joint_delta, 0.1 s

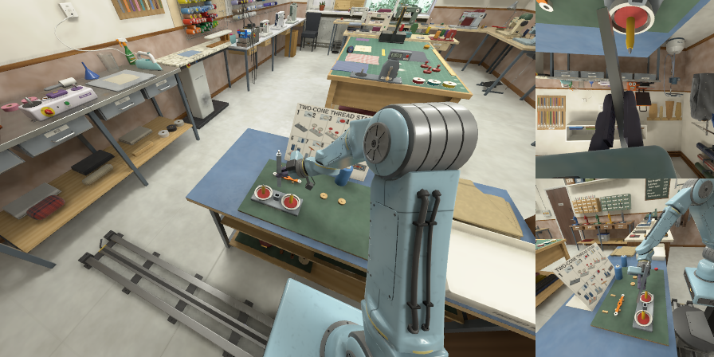R joints -28 32 -2 112 -80 -59 47, 470 362 174, -5 81 -58, -96 -21 -20, 11. Torso joints 489. Base. Head 23 48. Camera 13 216 676, 62 26 -74, 39 -92 0

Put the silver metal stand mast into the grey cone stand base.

R499483514547549537576489 B500500500
